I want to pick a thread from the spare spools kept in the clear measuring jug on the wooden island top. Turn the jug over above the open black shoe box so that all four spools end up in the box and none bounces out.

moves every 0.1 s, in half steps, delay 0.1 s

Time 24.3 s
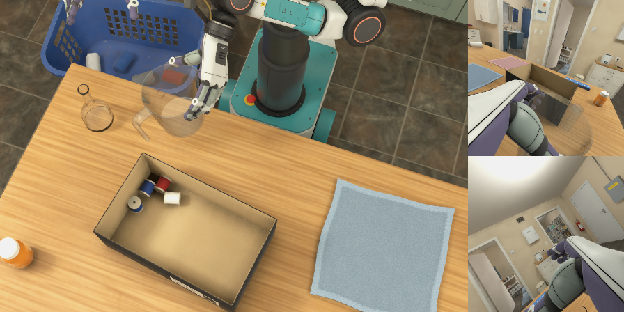C568 R435728413518512403407470479093t515490622i521603619m504605623r487605619l472601598e483785516 L468768392428563471462500593093t515518620i522393616m504398623r488403620l472403601e564776443

L500534504
R500500500 L500526500
R500500498 L502522498
L502514498
L502506500
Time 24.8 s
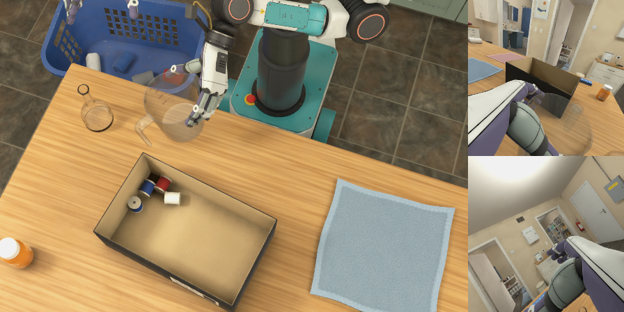C568 R435727413519512403407470479093t515490622i521603619m504605623r487605619l472601598e483785516 L468776392428563471462500593093t516518620i522392616m504398623r488403620l472403601e567778447

R500500500
hold
hold
Lt502490503i500506502m500514501r500504501
L500502502t499498500i500501500m500502500r500501500
L502502502t499500500i500499500m500499500r500499500
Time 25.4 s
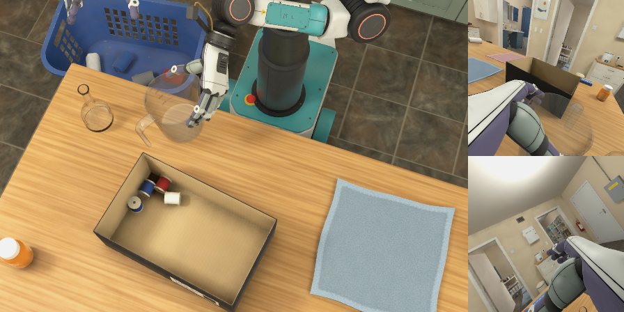C568 R436727413519512403407470479093t515490622i521603619m504605623r487605619l472601598e483785516 L468776392428563470462500593093t518518620i522392616m504398623r488403620l472403601e568778447

L502498502t498501499l500499500
Lt499501499i500500499m500500501r500499500l500499499
L502496502t499501499i500500499m500500501r500499500l500498499
L504494502t499504497i500497497m500497498r500496500l500497498
L508492504t499505496i500492495m500491494r500490497l500491495
